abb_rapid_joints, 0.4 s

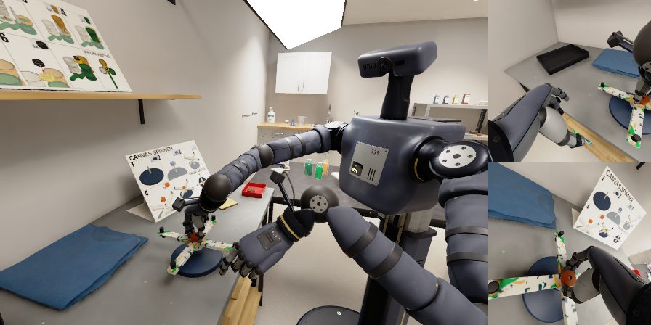R joints 78 3 -83 56 42 -105 115, 656 -77 88, 1 0 -100, 40 -92 1, 27, tips 11 26 124, 25 64 125, 8 72 126, -10 43 56, -22 42 51. L joints 40 37 -35 117 33 -82 77, 570 142 152, 17 -47 -87, -94 -34 0, 55, tips 15 1 125, 15 -94 125, 6 -44 74, -10 -40 66, -22 -39 60. Torso joints 713. Camera 694 555 512, -28 -92 -28, -96 28 2
T_ROB_R: MoveAbsJ [77.7,2.7,-82.7,55.6,42.5,-105.5,114.7], vmax, fine, tool0;
T_ROB_R: g_MoveTo 27.2;
T_ROB_R: Set_thumb [10.5,25.9,124.0];
T_ROB_R: Set_index [24.9,64.3,124.7];
T_ROB_R: Set_middle [8.1,71.8,125.9];
T_ROB_R: Set_ring [-10.2,43.2,55.9];
T_ROB_R: Set_little [-21.9,41.7,50.9];
T_ROB_L: MoveAbsJ [39.6,37.3,-35.4,117.4,32.7,-82.3,77.3], vmax, fine, tool0;
T_ROB_L: g_MoveTo 54.9;
T_ROB_L: Set_thumb [14.9,0.8,124.5];
T_ROB_L: Set_index [14.7,-94.3,125.5];
T_ROB_L: Set_middle [6.1,-43.8,73.8];
T_ROB_L: Set_ring [-10.1,-39.8,65.9];
T_ROB_L: Set_little [-21.6,-39.2,59.8];
Set_torso [713.3];

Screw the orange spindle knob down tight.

T_ROB_R: MoveAbsJ [77.7,2.6,-82.6,55.3,42.7,-105.6,114.6], vmax, fine, tool0;
T_ROB_R: g_MoveTo 42.6;
T_ROB_R: Set_thumb [14.2,18.5,124.0];
T_ROB_R: Set_index [23.5,76.0,124.8];
T_ROB_R: Set_middle [7.2,74.5,124.9];
T_ROB_R: Set_ring [-10.1,40.9,63.3];
T_ROB_R: Set_little [-21.9,39.7,54.9];
T_ROB_L: Set_thumb [15.0,1.1,124.4];
T_ROB_L: Set_index [14.8,-94.5,125.4];
T_ROB_L: Set_middle [6.1,-43.5,73.6];
T_ROB_L: Set_ring [-10.1,-39.9,66.0];
T_ROB_L: Set_little [-21.4,-39.2,59.9];
